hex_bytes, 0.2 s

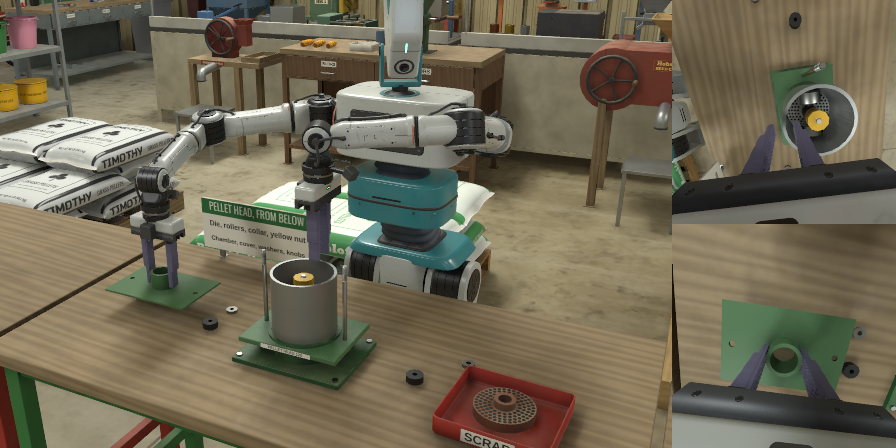R -436 802 1664, 0 100 0, 90 0 -44, 56. L -42 658 1498, 0 100 0, -44 0 -90, 34. Base. Camera 879, 0 37 93, 100 1 0

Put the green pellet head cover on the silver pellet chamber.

7ED8945BD800800800A4A8FD7EF71E7F97FE7B7A83800800800
